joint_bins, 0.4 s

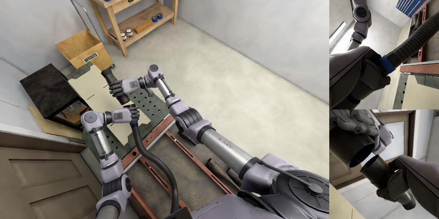R joints 47 -8 45 86 -81 -122, 641 78 1129, 39 79 -47, -42 60 68, 40, tips 15 19 123, 23 72 124, 5 77 125, -14 80 121, -35 80 109. L joints 21 -5 93 61 -105 -98, 499 41 1051, 24 -48 -84, 44 83 -35, 19, tips 16 -28 122, 22 -62 124, 5 -61 124, -13 -67 121, -37 -88 109. Torso joints 624. Base. Camera 213 -24 1713, 36 -16 -92, -40 -91 0

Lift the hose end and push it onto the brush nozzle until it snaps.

93 133 182 140 156 142 68 128 128 128 128 128 128 128 128 128 128 128 128 128 127 128 128 128 128 128 128 128 11 128 128 128 128 128 128 128 128 128 127 128 128 128 128 128 128 128 128 128
